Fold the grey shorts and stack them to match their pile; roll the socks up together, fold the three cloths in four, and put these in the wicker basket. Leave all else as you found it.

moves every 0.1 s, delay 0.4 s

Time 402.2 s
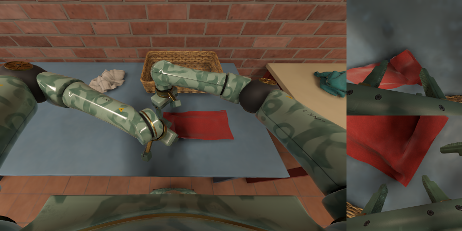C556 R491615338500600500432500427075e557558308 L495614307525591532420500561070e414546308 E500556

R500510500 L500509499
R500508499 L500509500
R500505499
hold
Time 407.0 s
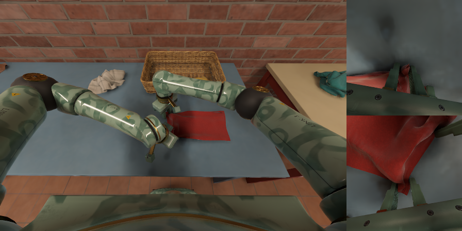C556 R491623338500600501432501427025e556563306 L496622308525591533420500561015e415552308 E500556

L500502501500500500492
hold
R500502500499500500503
R500502500499500500495 L500502501500500500494
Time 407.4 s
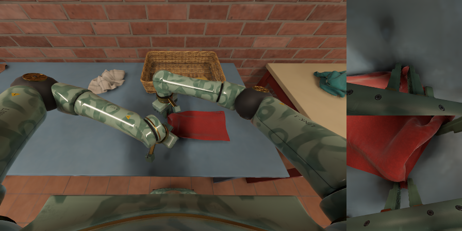C556 R491623338500600500432501427015e556563306 L496622308525591533420500561012e415552308 E500556

hold
R501502501500500500500
R500502500
hold
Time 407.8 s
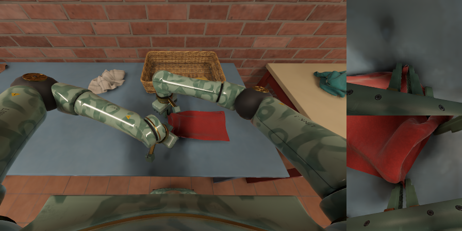C556 R491623338500600500432500427008e556563306 L496622308525591533420500561012e415552308 E500556

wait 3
R500496500 L500496500
R500489500 L500489500
R500484500 L501484500
R501483499 L501483499e501485503
R501484500 L500484499e501485503
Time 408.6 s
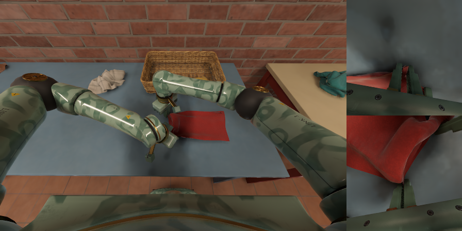C556 R491623338500600500432500427002e556563306 L496622308525591533420500561012e415552308 E500556

R500486500 L500486500
R499491500 L500491500
L500497499
hold
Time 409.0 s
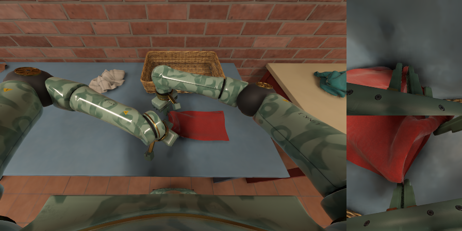C556 R491617338500600500432500427002e557560307 L496616308525591533420500560012e415548308 E500556

hold
R503491501e503491502 L504492500
R505483501 L508483500
R507480501 L510479501
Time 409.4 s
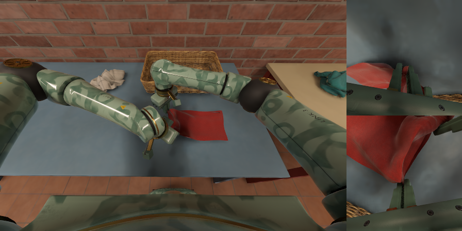C556 R491613338500600500432500427002e557557308 L496612308525591533420500561012e415544309 E500556

R507480502 L509480501
R508480503 L508480502
R508479502 L508480502
R509479502 L509479502
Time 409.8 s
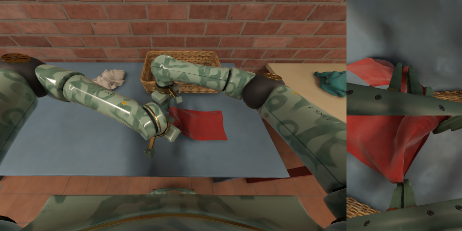C556 R492609338500600500432500427002e558554309 L498608309525591533420500560012e416542310 E500556

R510479503 L508479502
R510479503 L508479502
R510478504 L507479503500501500500
R512478504501504500500 L508478503500504500500
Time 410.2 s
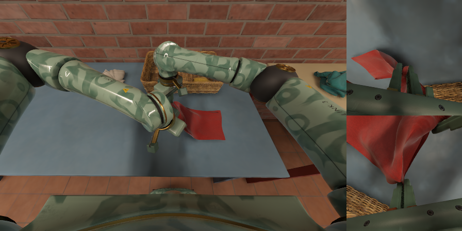C556 R496600339500600500432500427002e562549310 L502600309525591533420500560012e420535311 E500556

R513478504501507500500 L508477503501507500500
R514477505501509500500 L509476504502509500500
R516476506501510500500 L509476504501510500500
R517476507502509500500 L508476505501510500500
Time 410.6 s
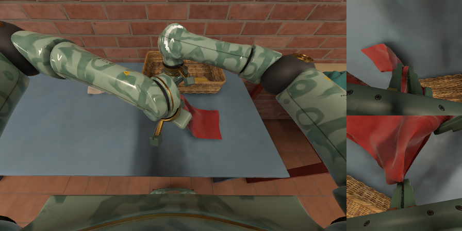C556 R500591341500600500431500428002e565543310 L505590311525591532421500561012e422527311 E500556

R518476507502509500500 L508477506501509500500
R518476506501509500500 L507476506502509500500
R518476506501509500500 L506476505502509500500
R517478505501509499500 L504477506501509500500
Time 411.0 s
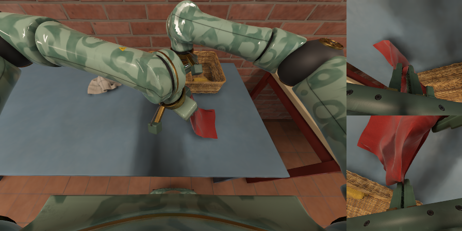C556 R508580343499600503421501439002e572534310 L509579313529591530431498573012e422521310 E500556

R516478504502510500500 L503478507501510500500
R516479504503512501500 L502479507503512501500
R516479504503515501500 L501480508504514501500
R517479503504516502500 L500480509504516502500
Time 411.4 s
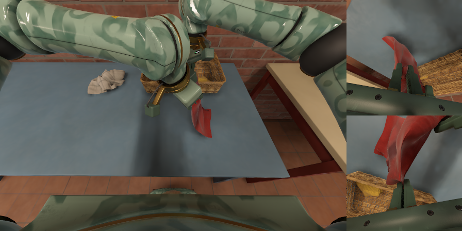C556 R516569346500600504413502450002e578526308 L512569316533590528442496581012e422518309 E500556

R516479503504516502500 L498480510504516502500
R516480503504516502500 L499480510504516502500
R516481503504516502500 L499481510504516502500
R514482503504516502500 L498482511504516502500
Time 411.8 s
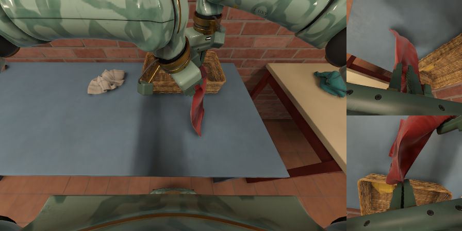C556 R522561347499600509406502467002e582521306 L512561319536590525457492590012e420517309 E500556

R512483502504516501500 L497482511504516502500
R509483502504516501500 L497483511504516502500
R506484501504516502500 L497484510505516502500
R503486501504516503500 L496486510505516503500
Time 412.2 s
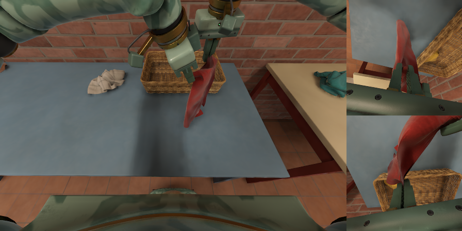C556 R529552349499599516400500493002e589514301 L512552324540589521483485597012e419517308 E500556

R500486500505516504500 L495487510505516505500
R499486499505516505500 L494487511505516505500
R499487497505516506500 L493486511505516505500
R498488496505517506500 L491487511505516505500
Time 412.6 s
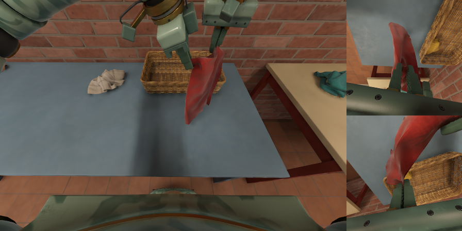C556 R532546349500598521401497515002e591509299 L511545329541589517505479598012e419517308 E500556

R498488496505517505500 L490488511505516506500
R497488495504516505500 L488489512505516506500
R496489494504516505500 L487490512505516505500
R494490493505516505500 L487490512505516505500
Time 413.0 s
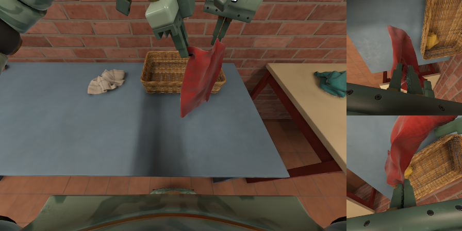C556 R532541349498596529408487538002e592505296 L508540334538591514530473592012e421516309 E500556

R492491492505516506500 L486491512505517506500
R492492492505516506500 L486492511505516506500
R492493493504516505500 L487493511505515505500
R494495495502510503500 L491495507503509503500
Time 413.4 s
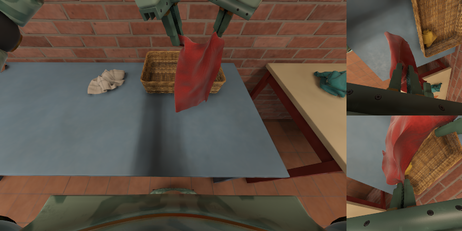C556 R530535347499593537424476560002e593499293 L502535340533594512556470577012e423515308 E500556

R497497498501503501500 L496498502501503501500
R500499499
hold
hold
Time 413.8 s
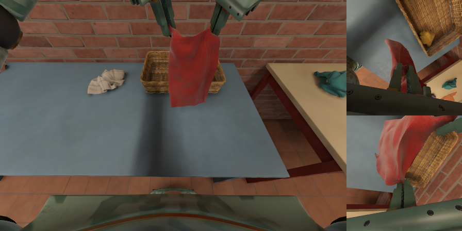C556 R527533344501591542439467572002e591495291 L497532344529595511572471562012e424514308 E500556

hold
L500499499
hold
hold
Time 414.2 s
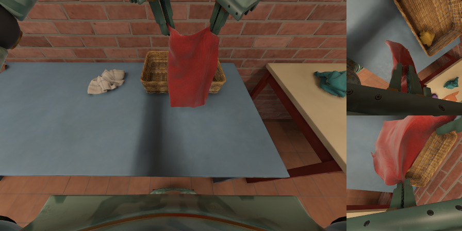C556 R527532344501591542439467572002e591494291 L497532344529595511573471562012e424514308 E500556

hold
hold
hold
hold
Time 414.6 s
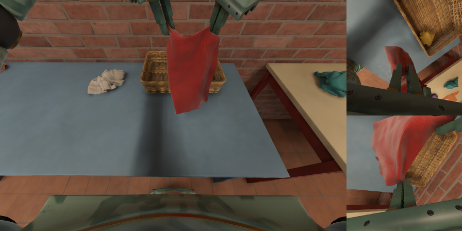C556 R527532344501591542439467572002e591494291 L497532344529595511573471562012e424514308 E500556

hold
hold
hold
hold
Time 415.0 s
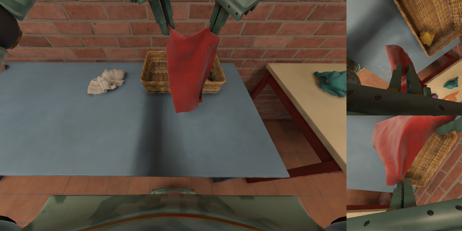C556 R527532344501591542439467572002e591494291 L497532344529595511573471562012e424514308 E500556

hold
hold
hold
hold
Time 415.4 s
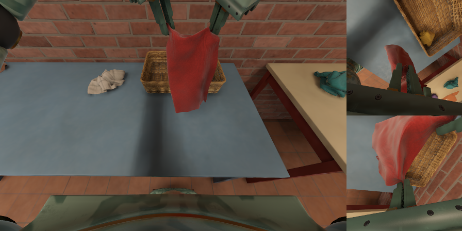C556 R527532344501591542439467572002e591494291 L497532344529595511573471562012e424514308 E500556

hold
hold
hold
hold
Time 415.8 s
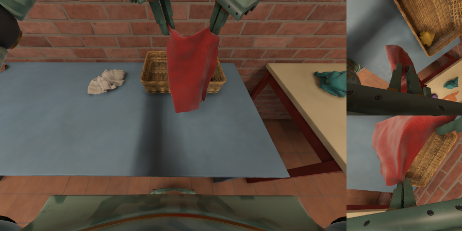C556 R527532344501591542439467572002e591494291 L497532344529595511573471562012e424514308 E500556

hold
hold
hold
hold
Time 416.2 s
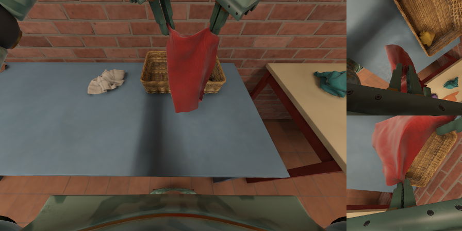C556 R527532344501591542439467572002e591494291 L497532344529595511573471562012e424514308 E500556

hold
hold
hold
R501500499 L498499499
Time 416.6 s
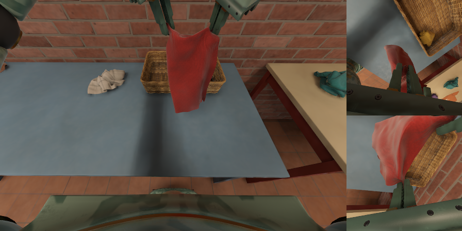C556 R527532344501591542439467572002e591494291 L497532344529595511573471562012e424514308 E500556

R503500499 L496499499
R504499499 L496499499
R505499500 L495500500
R505500500 L495500500
R505500500 L495499500
R505500500
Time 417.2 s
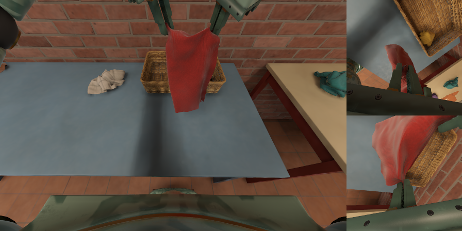C556 R527533344500591542439467572002e592494291 L496532344529595511573470562012e423514308 E500556

L496499500
hold
hold
hold
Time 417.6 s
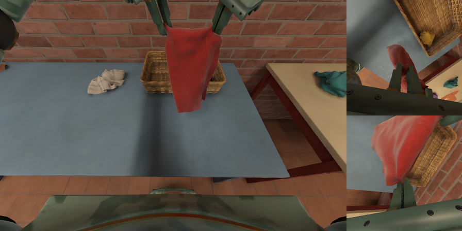C556 R528532344499591542440466572002e593495290 L495532344530595511573470562012e422514308 E500556

hold
hold
hold
hold
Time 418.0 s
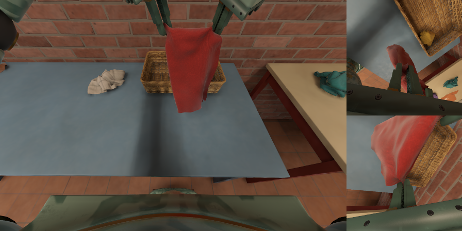C556 R528532344499591542440466572002e593495290 L495532344530595511573470562012e422514308 E500556

R498492503504501498500 L492491504506500501500
R493484506508501498500 L488482507512500501500
R490479507510500498500 L486478507514500501500
R490478507511500499500 L487478507514499501500
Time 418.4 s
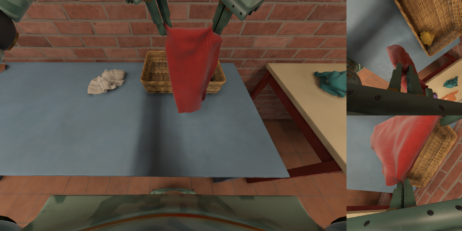C556 R528532344499591542440466572002e593495290 L495532344530595511573470562012e422514308 E500556

R490479507511501499500 L488479508514499501500
R490480507511501499500 L488479507514500501500
R489479507510500499500 L487478507514500501500e492501497
R489480507509500500500e491491497 L489479506513499500500e493501498
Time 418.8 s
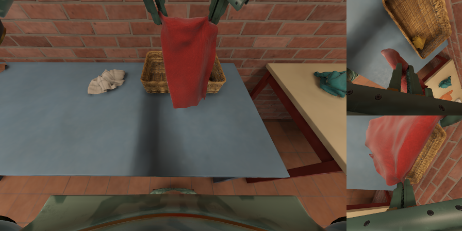C556 R524526346500585552439459568002e590493290 L492525347530592526573461556012e419513307 E500556

R494487505506500500500 L493487504508499500500
hold
hold
R501500500
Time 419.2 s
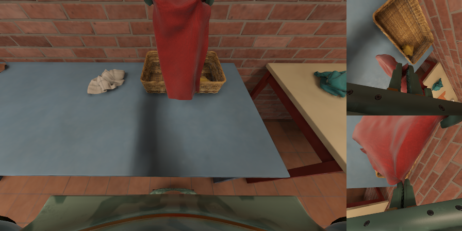C556 R519517349501577564439450562002e586489290 L487516350530585544573450547012e415511306 E500556

L499499500
hold
hold
hold
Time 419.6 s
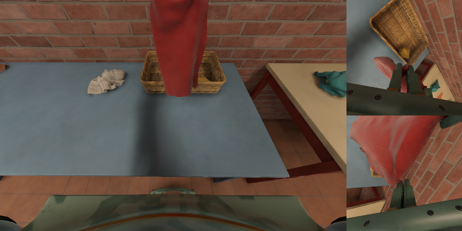C556 R518515350501575567439447560002e584488289 L486514351530583548572448545012e414512305 E500556

B501500500
B504500500
B507501500
B510501500
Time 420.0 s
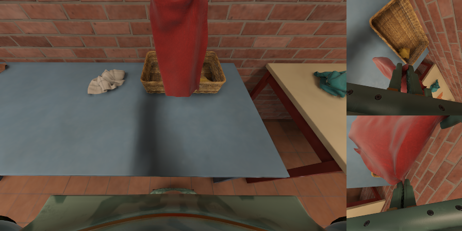C556 R518515350501575567440447560002e584488289 L486514351530583548572448545012e414512305 E500556

B513501500
B515501500
B518501500
B520501500
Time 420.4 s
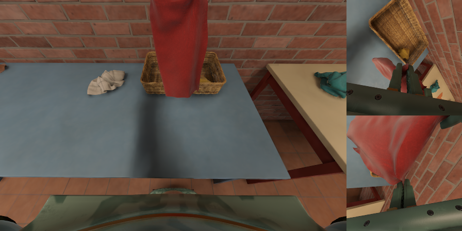C556 R518515350501575567440447560002e584488289 L486514351530583548572448545012e414512305 E500556

B521502500
B522502500
B523502500
B524502500
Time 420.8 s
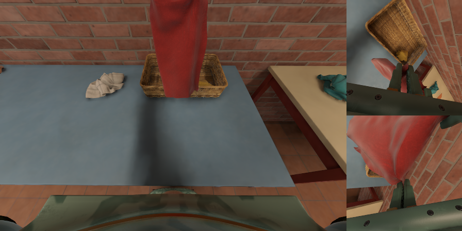C556 R518515350501575567439447560002e584488288 L486514351530583548572448545012e414512304 E500556

B524502500
B523502500
B521501500
B519501500
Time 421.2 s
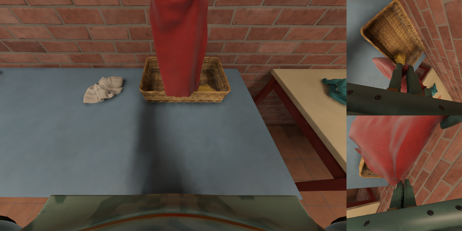C556 R518515350501575567439447560002e585488288 L486514351530583548572448545012e414512304 E500556

B518501500
B516502500
B513501500
B510501500
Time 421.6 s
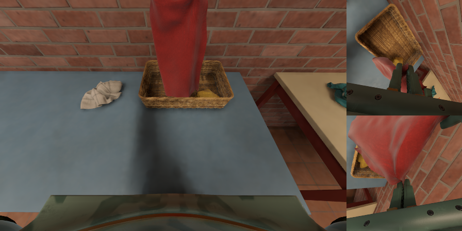C556 R518515350501575567439447560002e585488288 L486514351530583548572448545012e414512304 E500556

B506500500
B503500500
hold
hold
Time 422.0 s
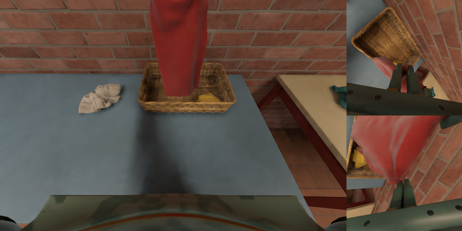C556 R518515350501575566439447560002e585488288 L486514351530583548572448545012e414512304 E500556

R500499499
L500499499
hold
hold
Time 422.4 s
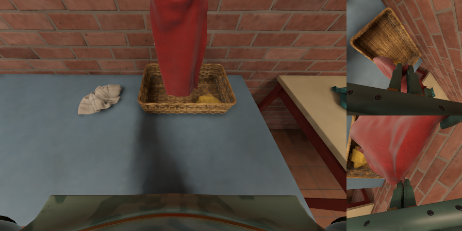C556 R518515350501575567439447560002e584488289 L486514351530583548572448545012e414512305 E500556

hold
hold
hold
hold
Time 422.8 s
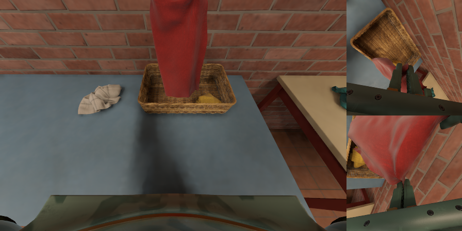C556 R518515350501575567440447560002e584488289 L486514351530583548572448545011e414512305 E500556

hold
R501500511501500500500 L500500511502500500500
R502500523502500500500 L501500523503500500500
R503500529503500500500 L501500529503500500500
